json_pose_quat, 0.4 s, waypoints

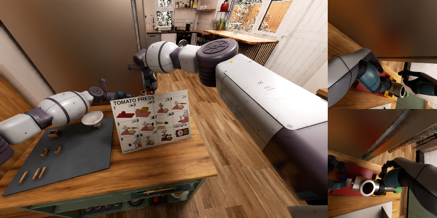R 906 -45 148, -48 -4 -88, 80 -44 -42, 0, tips 44 96 117, 41 136 150, 8 50 80. L 923 91 120, -9 -99 -13, -72 -2 69, 23, tips 25 -25 154, 23 -84 155, 9 -54 92. Base. Head -10 41. Camera 215 -15 593, 74 -13 -66, -17 -99 0
{"right": {"position": [0.906, -0.045, 0.148], "rotation": [0.114, -0.819, -0.517, 0.222], "gripper": 0.000, "thumb": [0.044, 0.096, 0.117], "index": [0.041, 0.136, 0.150], "middle": [0.008, 0.050, 0.080]}, "left": {"position": [0.923, 0.091, 0.120], "rotation": [0.619, 0.677, -0.325, 0.229], "gripper": 0.023, "thumb": [0.025, -0.025, 0.154], "index": [0.023, -0.084, 0.155], "middle": [0.009, -0.054, 0.092]}, "base": [0.000, 0.000, 0.000], "head": [-0.167, 0.714]}

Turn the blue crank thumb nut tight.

{"right": {"position": [0.906, -0.044, 0.149], "middle": [0.007, 0.050, 0.080]}, "left": {"position": [0.896, 0.093, 0.106], "rotation": [0.617, 0.679, -0.325, 0.229], "gripper": 0.018, "thumb": [0.019, -0.032, 0.153], "index": [0.023, -0.085, 0.155], "middle": [0.009, -0.053, 0.092]}}
